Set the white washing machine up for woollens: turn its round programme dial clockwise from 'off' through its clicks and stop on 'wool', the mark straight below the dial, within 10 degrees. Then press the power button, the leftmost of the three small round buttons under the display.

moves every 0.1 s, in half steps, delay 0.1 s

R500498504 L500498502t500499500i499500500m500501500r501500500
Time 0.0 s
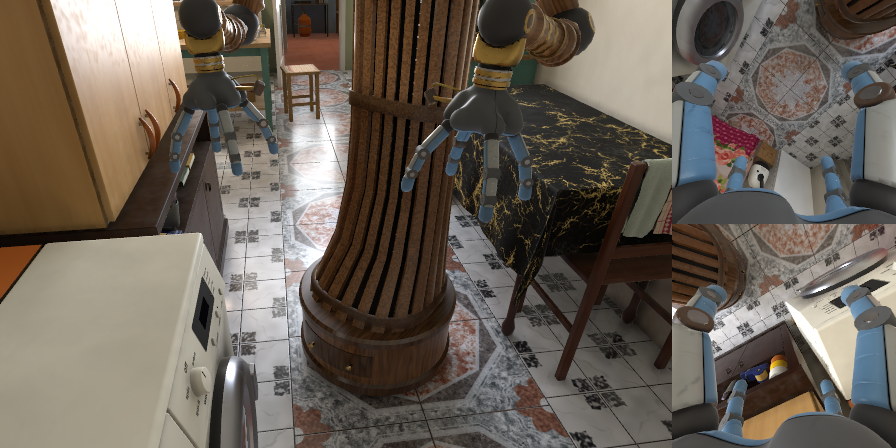C531 R439594486507599488409502458196t500390679i609500679m500609679r391500679e433542598 L560590438491599491498509600195t500610679i610500679m500390679r390500679e630537525

L490498501500498504500t500494500i494500500m500506500r506500500
L474500498501494510500t500488500i488500500m500512500r512500500
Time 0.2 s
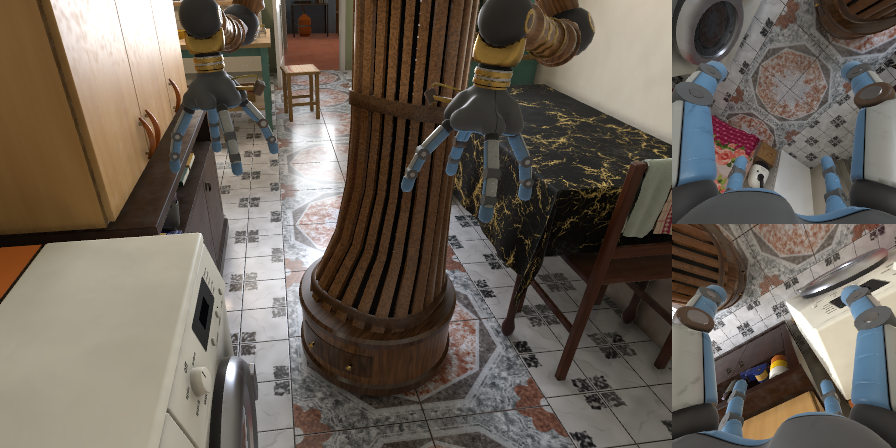C531 R439594486507599488409502458196t500390679i609500679m500609679r391500679e433542598 L560590438491599491497509600195t500609679i609500679m500391679r391500679e630537525

R500500506 L456504495501488514500t500489500i489500500m500512500r512500500
R502500508 L441506490499486520500t500492500i489500500m500511500r511500500
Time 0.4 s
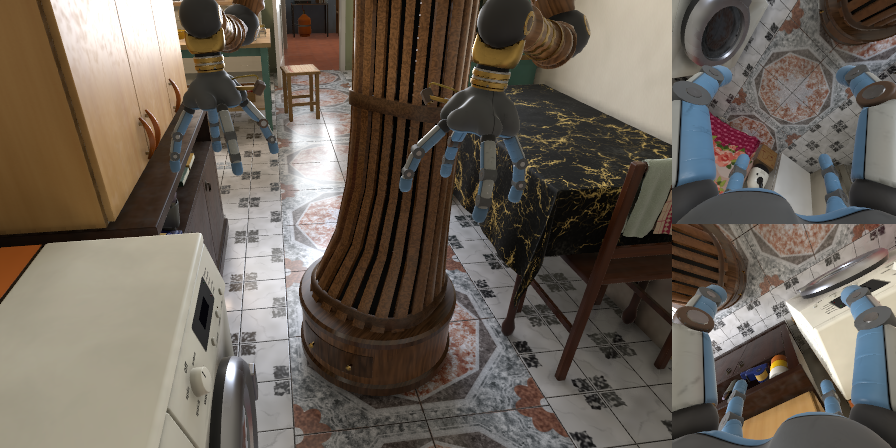C531 R439594486507599488409502458196t500390679i609500679m500609679r391500679e433542598 L556590437486599491494508599181t500600679i600500679m500400679r400500679e628538526

R504498508 L429506486500484526500t500495500i489500500m500511500r511500500
R505498510 L423508485502480528500t500495500i489500500m500511500r511500500e442526510
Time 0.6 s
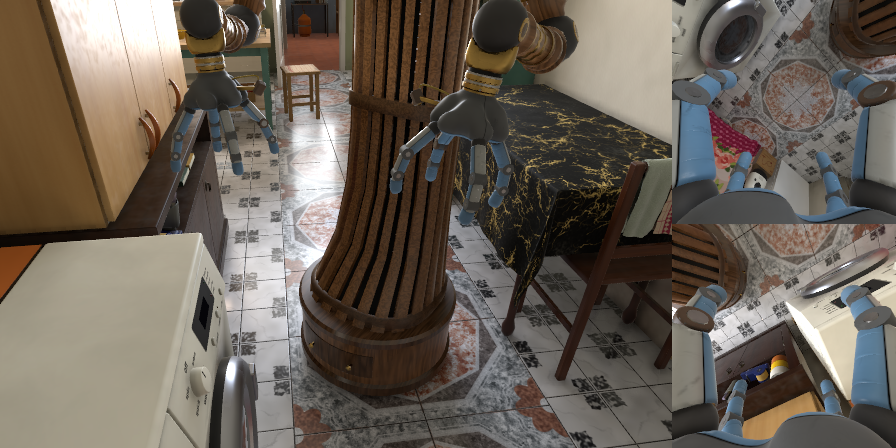C531 R439594487507599488409502458196t500390679i609500679m500609679r391500679e433542598 L549591435479597490488507599169t500595679i594500679m500406679r406500679e623541527

R507498512 L419510481504480530500t500494500i489500500m500511500r511500500e440526508
R509500511 L417512479502480532500t500492500i489500500m500511500r511500500e436524510
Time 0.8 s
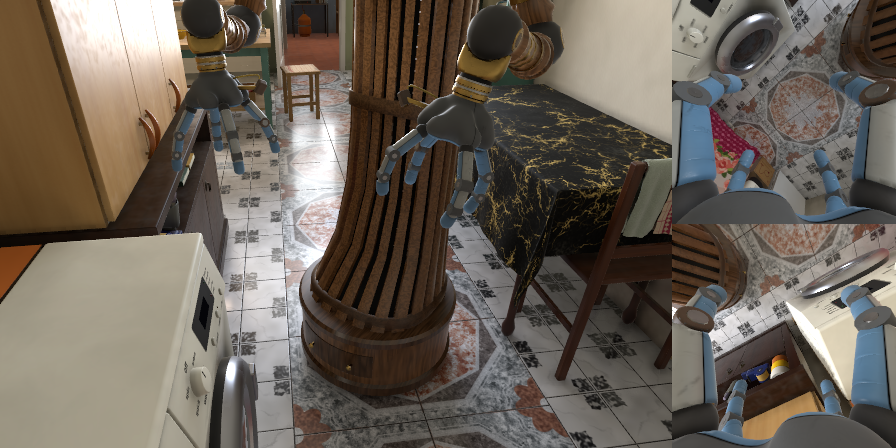C531 R440594488507599488409502458196t500390679i609500679m500609679r391500679e434542599 L540592433469595490479504598159t500592679i587500679m500414679r414500679e617544528

R509500513 L414512477502482532500t500492500i489500500m500511500r511500500e435522510
R507498514 L414512477504482532500t500491500i489500500m500512500r511500500e434520508
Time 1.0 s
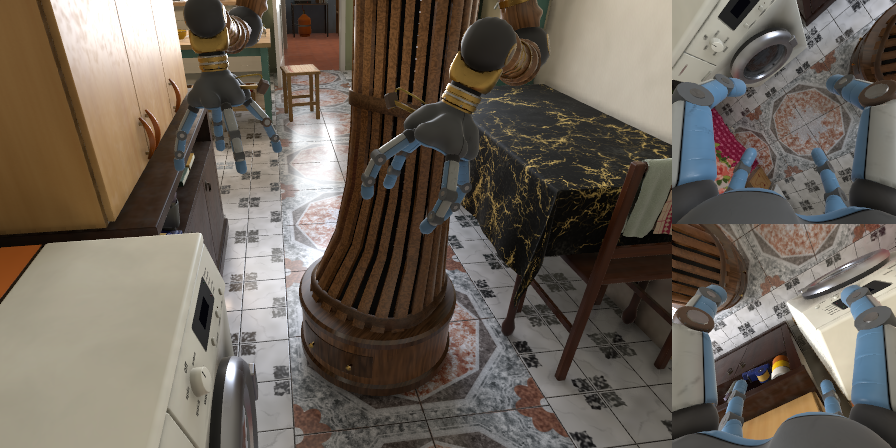C531 R441594488507599488409502458196t500390679i609500679m500609679r391500679e435543600 L533593431461592489474501596150t500588679i581500679m500419679r419500679e610546529

R509498513 L416512475504482534500t500491500i488500500m500512500r512500500e432518506
R509498515 L416512473504482534500t500491500i490500500m500505500r505500500e428516504
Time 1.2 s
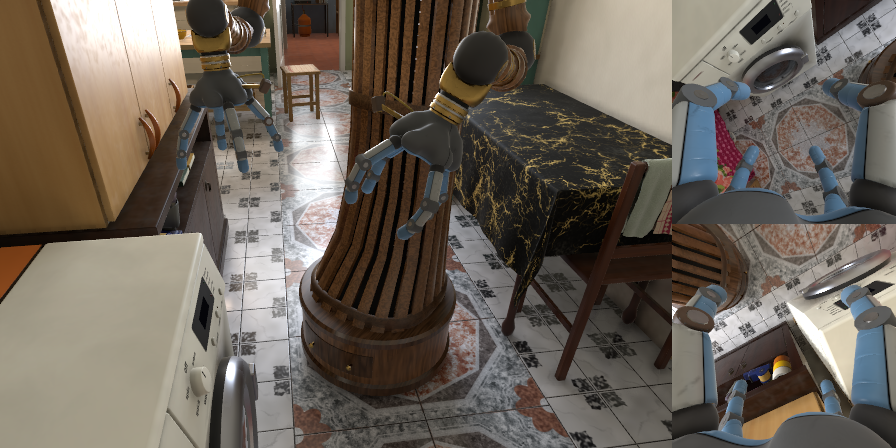C531 R442594490507599488409502458196t500390679i609500679m500609679r391500679e436544601 L523595428452587488467495594137t500583679i575500679m500426679r426500679e603549529

R509500515 L416510469506484534500t500491500i495500500m500505500r505500500e420514501
R511500515 L416510467506486534500t500491500i497500500m500504500r504500500
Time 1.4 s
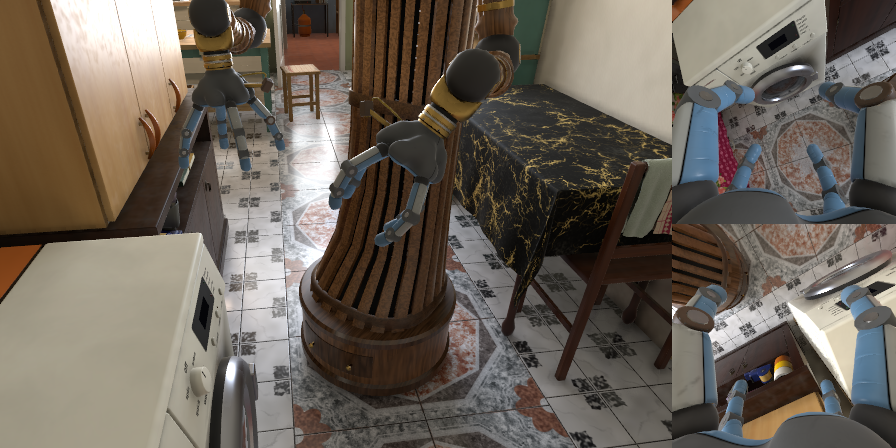C531 R443594491507599488409502458196t500390679i609500679m500609679r391500679e437544602 L513596425442580486462489592125t500576679i568500679m500432679r431500679e595550530

R509500513 L422508467506486530500t500501500m500502500r502500500
R509498511 L432506470506488526500t500492499i485500498m500515498r515500498
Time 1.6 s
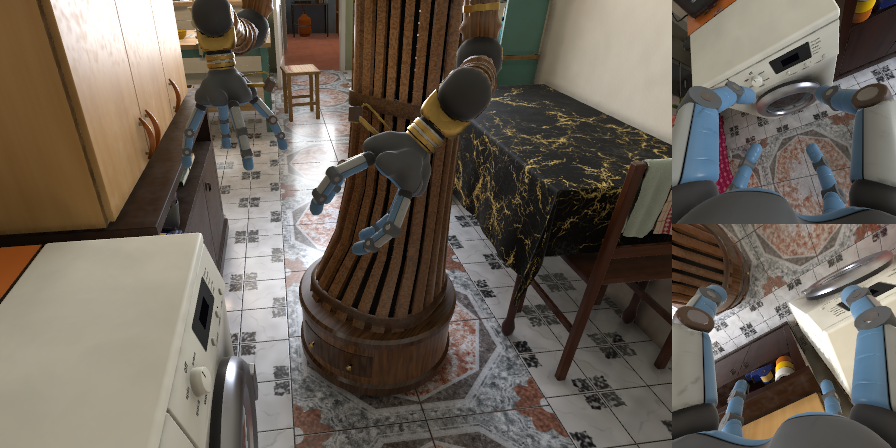C531 R444594493507599488409502458196t500390679i609500679m500609679r391500679e439545603 L502597420431571485459479589116t500570679i566500679m500434679r434500679e585552530

R507498512 L440504472505490524500t500497500i499500500m500501500r501500500
R507500512 L440502470507490524500t500495500
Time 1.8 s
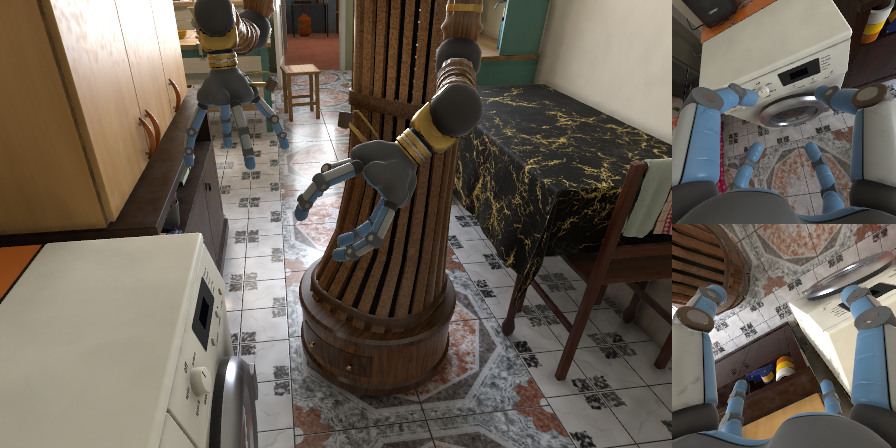C531 R445594493507599488409502458196t500390679i609500679m500609679r391500679e440545604 L495598416425564484458473586107t500567679i559500678m500441678r441500678e572552530

R507500512 L440500466507490524500
R509498511 L437496460510492525500
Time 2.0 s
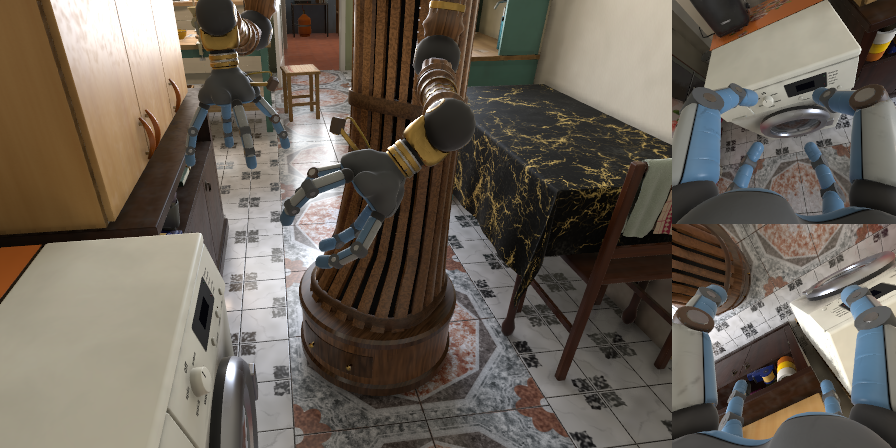C531 R445594494507599488409502458196t500390679i609500679m500609679r391500679e441546605 L489598413421559483458467585109t500566679i562500679m500438679r438500679e559551528

R509498511 L433492452512492527500
R509500511 L428486444514492527500
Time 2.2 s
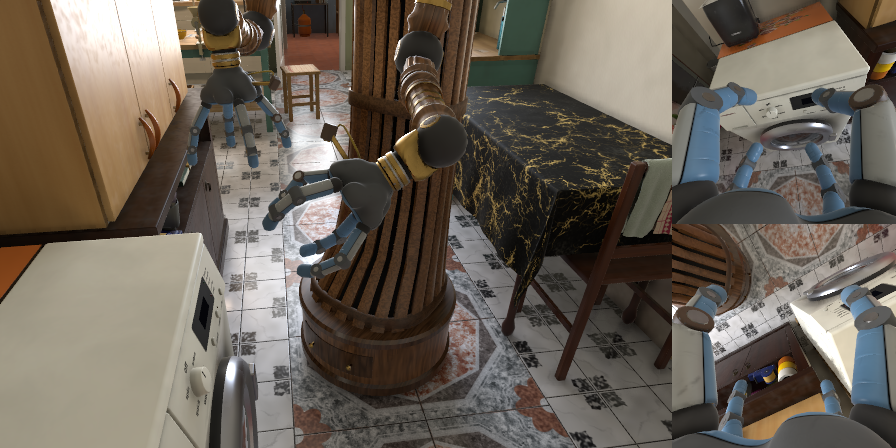C531 R446594496507599488409502458196t500390679i609500679m500609679r391500679e442546606 L480597407415549483460458581110t500565679i564500679m500436679r436500679e548548524

R509500511 L432480438518494527500
R507498510 L438474434518494525500
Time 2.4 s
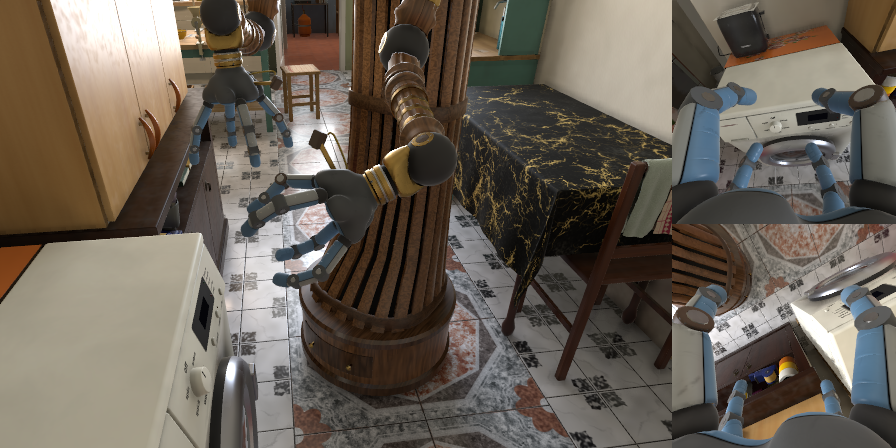C531 R447594497507599488409502458196t500390679i609500679m500609679r391500679e443547607 L472596401410541484463449578110t500565679i564500679m500436679r435500679e538544516

R507498510 L448468437517496521500
R506500508 L461468446517498517500
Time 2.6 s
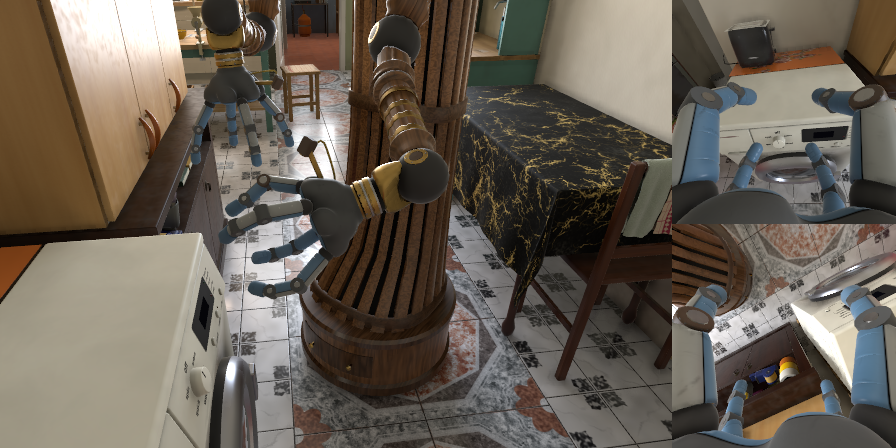C531 R447594497507599488409502458196t500390679i609500679m500609679r391500679e444547608 L465593393407532485468440573110t500565679i564500679m500436679r435500679e532539505

R504500508 L475474459513498509500
L486480475508498505500
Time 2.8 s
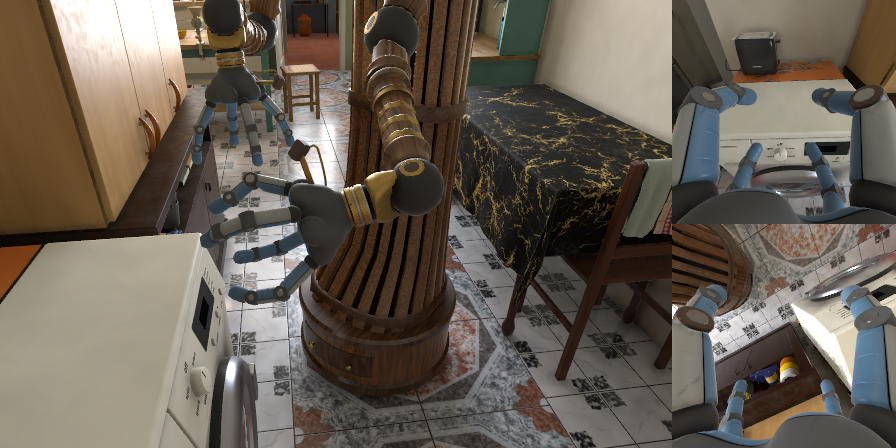C531 R448594498507599488409502458196t500390679i609500679m500609679r391500679e445547608 L461589387405527487471434569110t500565679i564500679m500436679r435500679e529533496

L493488490
R502498504
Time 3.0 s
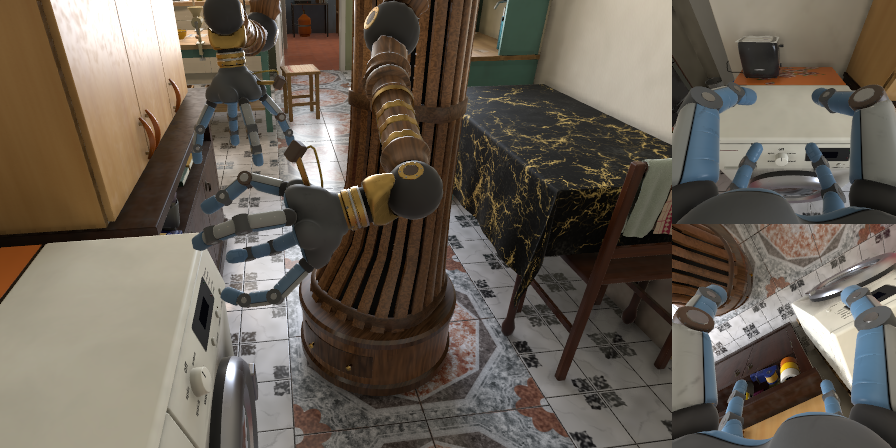C531 R448594498507599488409502458196t500390679i609500679m500609679r391500679e445547609 L460588385404526487472432568110t500565679i564500679m500436679r435500679e528531492

hold
hold
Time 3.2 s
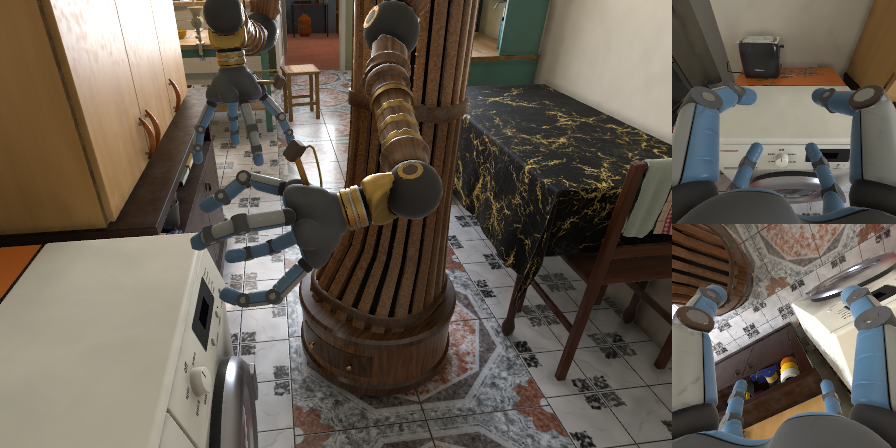C531 R448594498507599488409502458196t500390679i609500679m500609679r391500679e445547609 L460588385404526487472432568110t500565679i564500679m500436679r435500679e528530491

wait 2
R500498504
R500498506 L502496504
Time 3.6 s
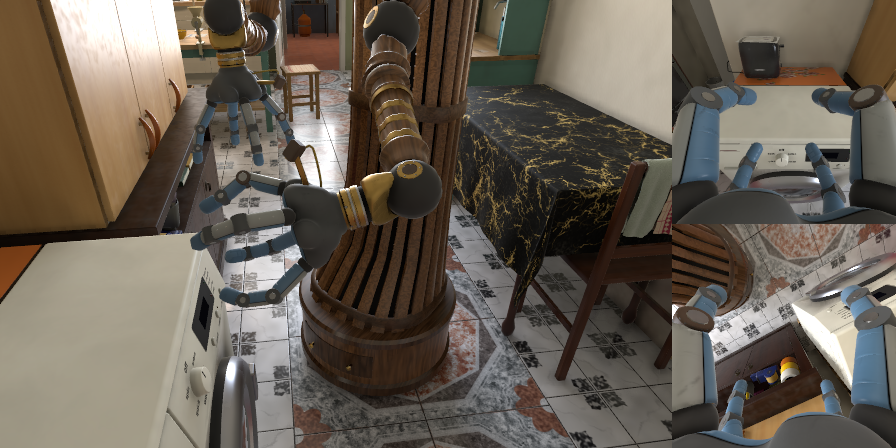C531 R448594498507599488409502458196t500390679i609500679m500609679r391500679e445547608 L460588385404526487472432568110t500565679i564500679m500436679r435500679e528531491

hold
hold
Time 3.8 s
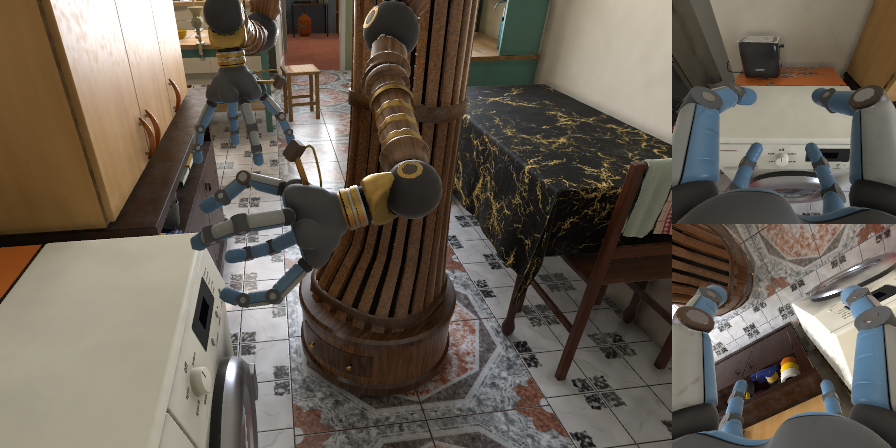C531 R448594498507599488409502458196t500390679i609500679m500609679r391500679e445547609 L460588385404526487472432568110t500565679i564500679m500436679r435500679e528531491

L500498504
hold
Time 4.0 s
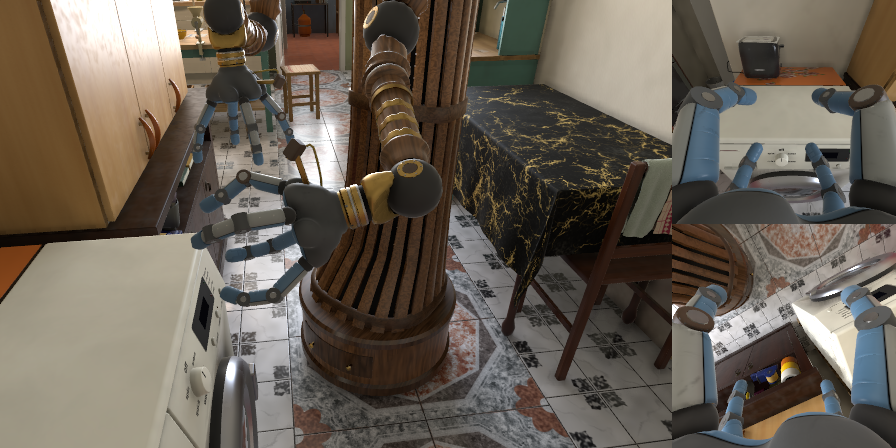C531 R448594498507599488409502458196t500390679i609500679m500609679r391500679e445547609 L460587385404526487472432568110t500565679i564500679m500436679r435500679e528531492

R502502502 L500500502
R500508502e494506496 L502506502e493500490
R500518504e492518497 L502516502e493512490
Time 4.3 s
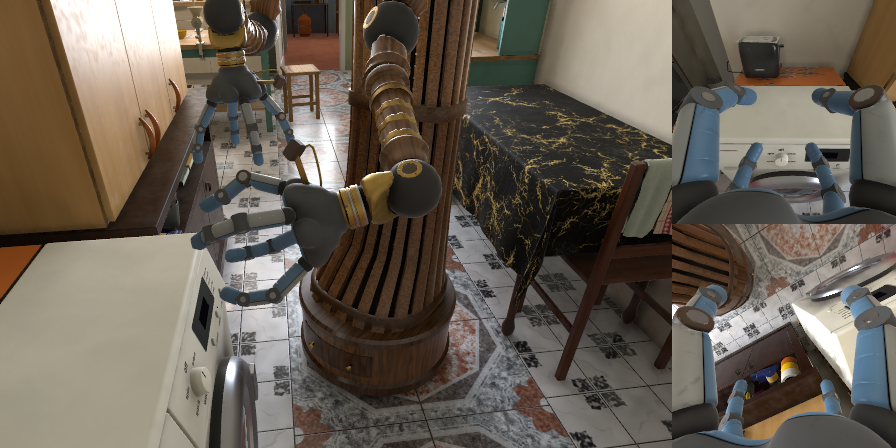C531 R448594498507599488409502458196t500390679i609500679m500609679r391500679e445547609 L460588385404526487472432568110t500565679i564500679m500436679r435500679e528531492

R500526504e496530498 L500526502e498526492
R502534502e498536496 L500532502e502534494
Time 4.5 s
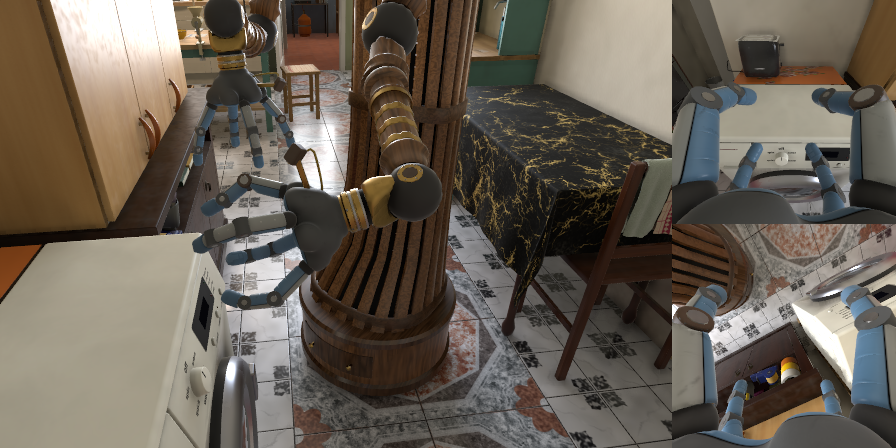C531 R448596498507599488409502458196t500390679i609500679m500609679r391500679e444549609 L460589385404526487472432567110t500565679i564500679m500436679r435500679e527532491

R502544502e500540498 L500540502e501536492
R502552502e500542500 L502550504e503536488
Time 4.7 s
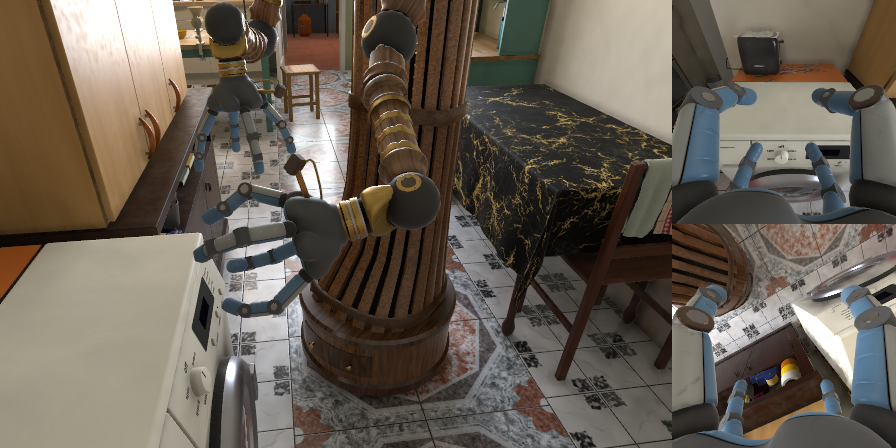C531 R448600498507599488409502458196t500390679i609500679m500609679r391500679e444553609 L460594385404526487472432568110t500565679i564500679m500436679r435500679e527536491

R500546502e500540498 L500546502e503536490
R500538504e498540496 L500538502e501536492
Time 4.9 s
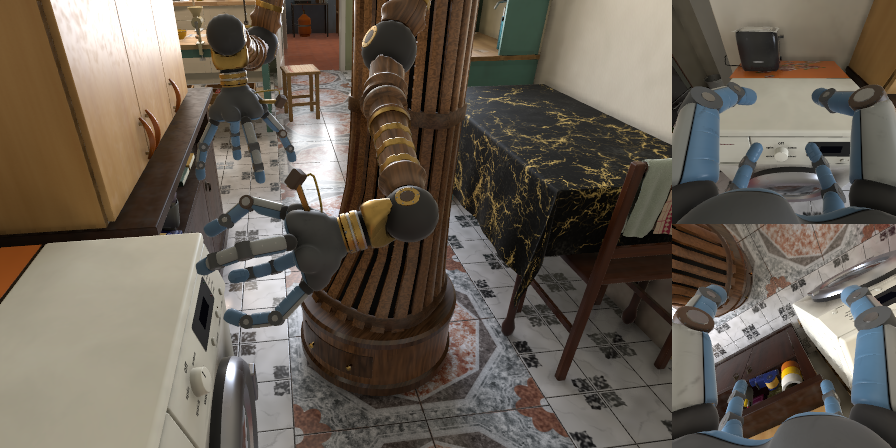C531 R448606498507599488409502458196t500390679i609500679m500609679r391500679e445558609 L460599385404526487472432568110t500565679i564500679m500436679r435500679e528540491

R502536504e498540498 L500536504e500538494
R502540504e498540496 L502538504e502538494
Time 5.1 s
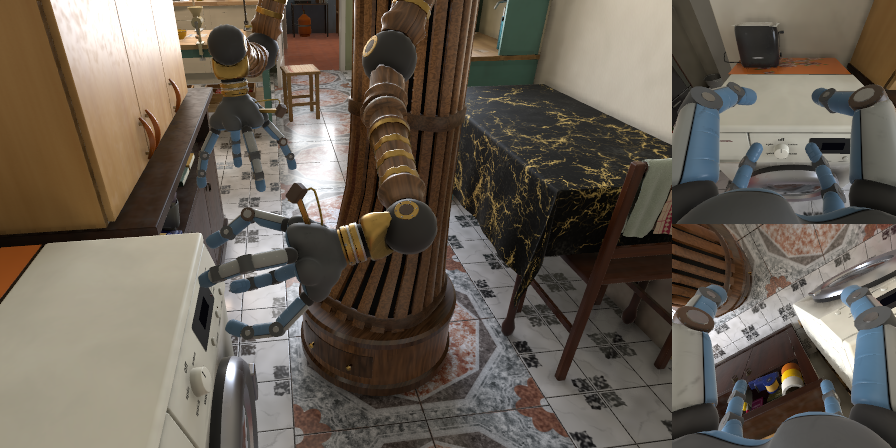C531 R448611498507599488409502458196t500390679i609500679m500609679r391500679e445562609 L460604385404526487472432568110t500565679i564500679m500436679r435500679e528545491

R500542502e498540496 L502538502e501536492
R500538502e498540496 L500536502e501536492
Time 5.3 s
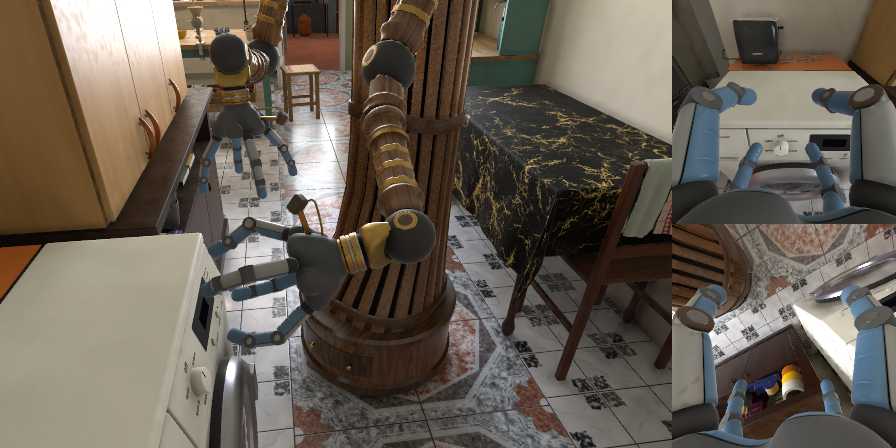C531 R448615499507599488409502458196t500390679i609500679m500609679r391500679e445567609 L460609385404526487472432568110t500565679i564500679m500436679r435500679e528549491

R500536502e498540496 L500536502e500536494
R502538502e498540498 L500538502e500538494
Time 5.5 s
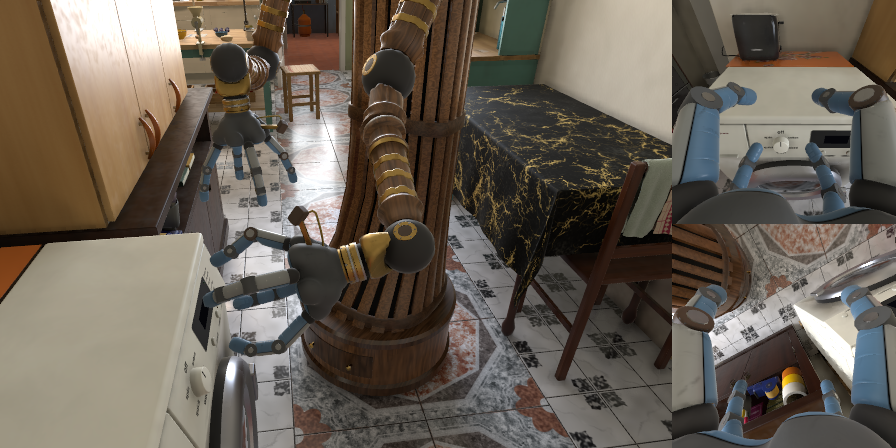C531 R448620498507599488409502458196t500390679i609500679m500609679r391500679e445571609 L460613385404526487472432568110t500565679i564500679m500436679r435500679e528554491

R502538504e498540498 L500536502e500538494
R500540504e498540498 L500538502e501538492
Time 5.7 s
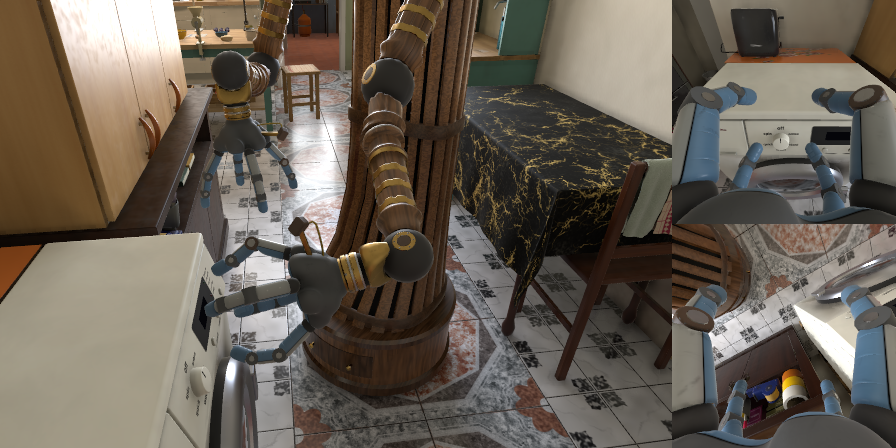C531 R448624498507599488409502458196t500390679i609500679m500609679r391500679e445575609 L460617385404526487472432568110t500565679i564500679m500436679r435500679e528558491

R500538502e498540496 L502538502e502538494
R500540502e498540496 L502538502e502538494
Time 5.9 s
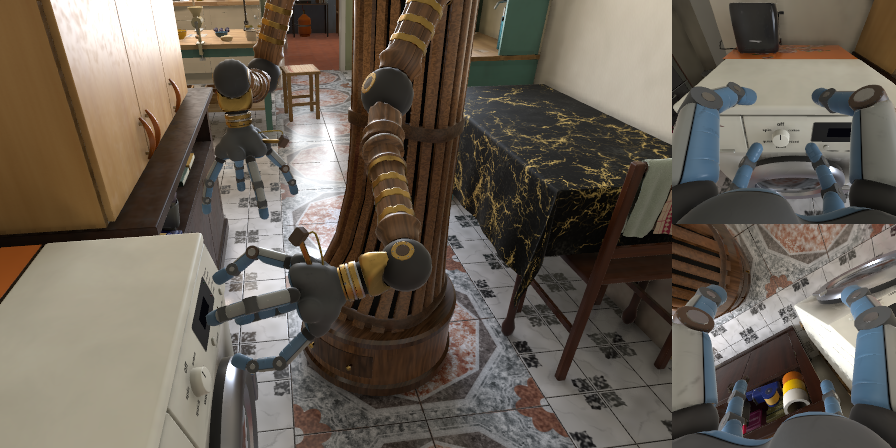C531 R448628499507599488409502458196t500390679i609500679m500609679r391500679e445580609 L460622385404526487472432568110t500565679i564500679m500436679r435500679e528562491

R502540502e498540498 L500538504e500538494
R502540502e498540498 L500538504e500538494
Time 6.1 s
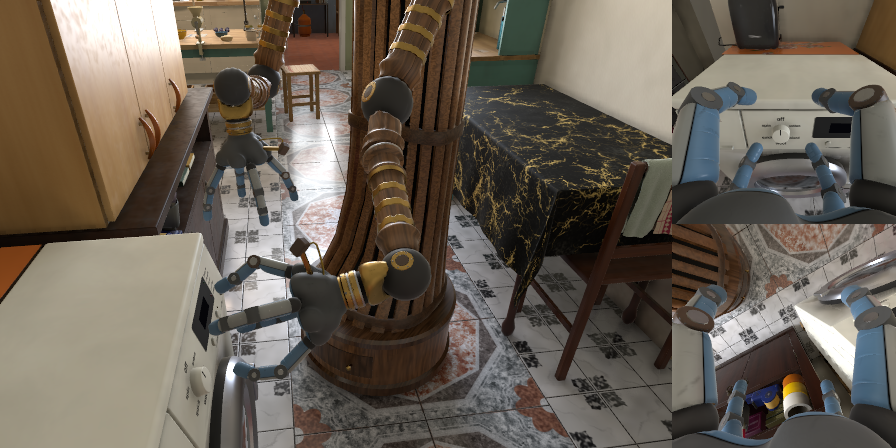C531 R448632498507599488409502458196t500390679i609500679m500609679r391500679e445584609 L460625385404526487472432568110t500565679i564500679m500436679r435500679e528567491

R500538502e498540498 L500538502e500538494
R500540504e500540498 L502538502e501538492
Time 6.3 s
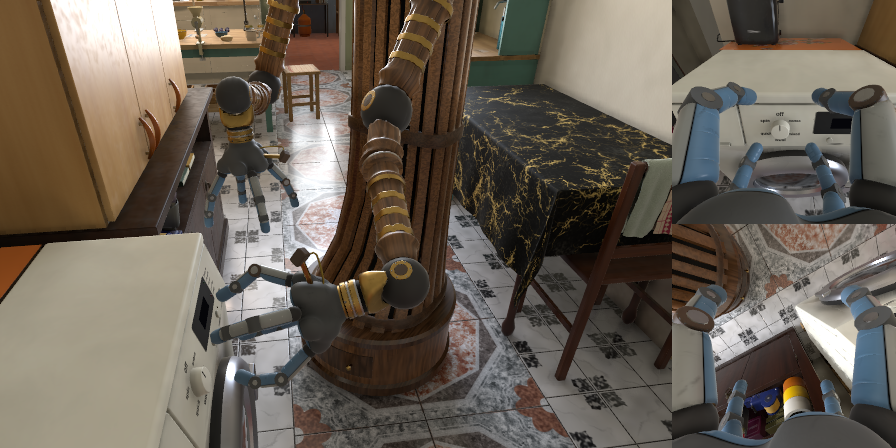C531 R448636498507599488409502458196t500390679i609500679m500609679r391500679e445589609 L460630385404526487472432568110t500565679i564500679m500436679r435500679e528571491

R500538504e498540498 L502536502e502536494
R502538502e498540496 L500536502e500536494
